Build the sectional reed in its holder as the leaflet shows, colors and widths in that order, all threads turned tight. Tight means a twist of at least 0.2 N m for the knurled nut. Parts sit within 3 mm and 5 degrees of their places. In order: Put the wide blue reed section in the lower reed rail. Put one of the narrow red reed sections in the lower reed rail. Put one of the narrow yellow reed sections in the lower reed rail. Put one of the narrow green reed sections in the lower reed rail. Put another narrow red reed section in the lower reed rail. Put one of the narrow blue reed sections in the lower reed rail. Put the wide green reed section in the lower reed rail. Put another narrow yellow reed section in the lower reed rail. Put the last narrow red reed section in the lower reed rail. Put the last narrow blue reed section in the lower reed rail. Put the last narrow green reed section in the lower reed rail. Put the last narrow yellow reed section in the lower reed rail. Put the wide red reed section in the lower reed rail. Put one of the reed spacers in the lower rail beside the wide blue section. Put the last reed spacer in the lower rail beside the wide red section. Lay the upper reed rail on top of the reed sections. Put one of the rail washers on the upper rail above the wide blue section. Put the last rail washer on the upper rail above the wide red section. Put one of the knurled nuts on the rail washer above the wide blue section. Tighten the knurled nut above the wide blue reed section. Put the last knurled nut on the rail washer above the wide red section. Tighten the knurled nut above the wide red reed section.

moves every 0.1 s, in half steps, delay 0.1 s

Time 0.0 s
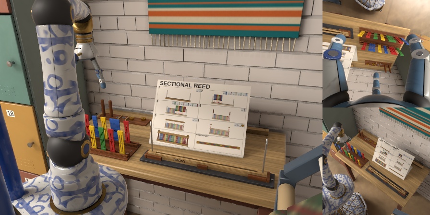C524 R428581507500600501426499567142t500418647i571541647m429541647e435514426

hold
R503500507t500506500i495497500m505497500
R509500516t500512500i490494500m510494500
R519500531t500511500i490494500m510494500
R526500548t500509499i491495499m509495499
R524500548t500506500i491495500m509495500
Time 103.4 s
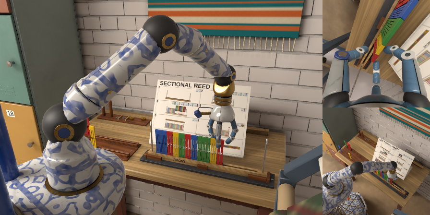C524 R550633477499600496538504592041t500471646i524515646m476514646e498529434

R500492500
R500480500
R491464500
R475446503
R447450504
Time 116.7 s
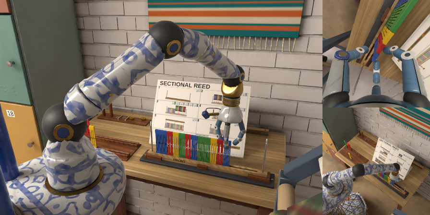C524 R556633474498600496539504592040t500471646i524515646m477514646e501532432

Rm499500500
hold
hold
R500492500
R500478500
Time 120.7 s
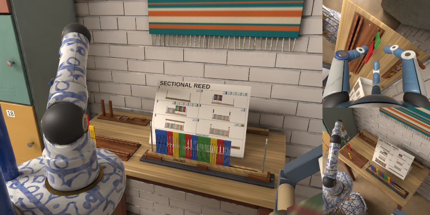C524 R392626555499600500539501592042t500471647i525514647m475514646e427538486

R496506500
hold
R502500499
hold
R503502501t500505500i496498500m504498500
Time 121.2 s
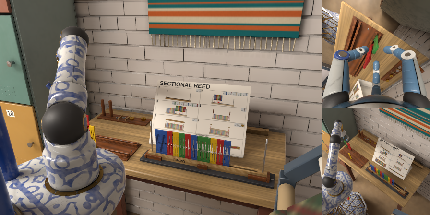C524 R390628556499600500539500592042t500471647i525514647m475514646e426540487

R501508502
R501518502t500505500i496498500m504498500
R501526502t500505500i496498500m504498500
R501528502t500505500i496498500m504498500
R501522502t500505500i496498500m504498500
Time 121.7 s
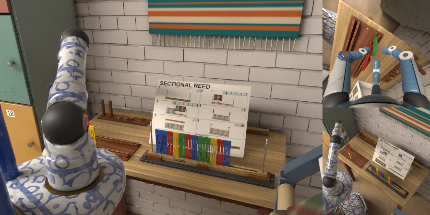C524 R390632556499600500539500592032t500477647i521512647m479512646e426542488

R500512500t500505500i496497500m504498500
Rt500505500i496497500m504498500
Rt500505500i495497500m504497500
R502500499t500505500i495498500m504497500
Rt500505500i495498500m504497500
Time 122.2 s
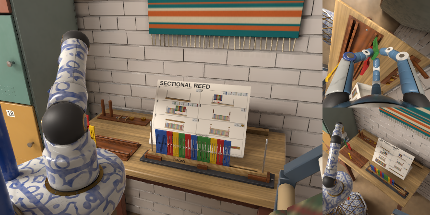C524 R390635556499600500539500592017t500485647i515508647m485509647e426543489

R500500500t500500499i499500500m502499500
Rt500507496i491494495m509495495
Rt500514492i483489488m517490489
Rt500520489i478486483m522486484
Ri483487487m516487488
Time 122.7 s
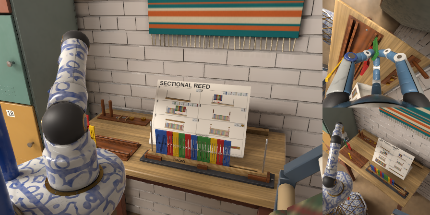C524 R390636556499600500539500592007t500487646i508507645m492507645e426543489

Rt500519489i486486488m513487489
Ri486486489
Rt500518490i487486489
hold
Ri487485489m512486490
R500492500
R500478500
R500456500t500519489i488484489m511485490
R500430500
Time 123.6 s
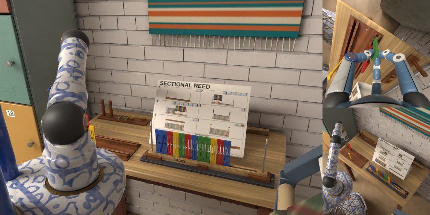C524 R390632556499600500539500592004t500488646i506506644m494506644e426542488

R502410499t500518490i483488487m516489488
R505398498
R518400492
R537410481498500501500e531456471
R561430470
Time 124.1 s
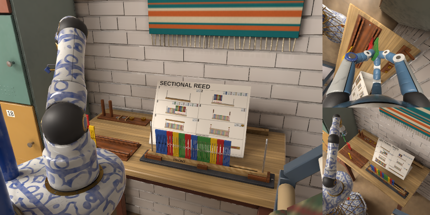C524 R393607555498600501539500592004t500488646i506506644m494506644e427532482

R581456461
R589476455
R595488453
R597496452
R595496453496500500500
